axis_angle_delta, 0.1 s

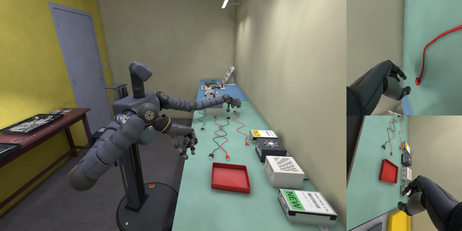R 460 -330 244, 47 -23 -85, 44 90 -1, 11, tips 15 29 124, 15 65 125, 6 43 75, -10 41 66, -21 39 60. L 577 788 54, -15 77 -62, -98 -19 -1, 11, tips 15 -28 124, 15 -65 125, 6 -44 74, -10 -40 66, -21 -39 60. Base. Camera 631 -863 627, -36 86 -37, 93 37 -6

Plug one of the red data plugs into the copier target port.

right position: 0.0 0.0 0.0; gripper: 1.0; index: 0.0 0.0 0.0; middle: 0.0 0.0 0.0; ring: 0.0 0.0 0.0; little: 0.0 0.0 -0.1
left position: 0.0 0.0 -1.7; rotation: 0.00 0.74 -0.68 0.7; gripper: 1.0; thumb: 0.0 0.0 0.0; index: 0.0 0.0 0.0; middle: 0.0 0.0 0.0; ring: 0.0 0.0 0.0; little: 0.0 0.0 -0.1
base: 0.0 0.0 0.0
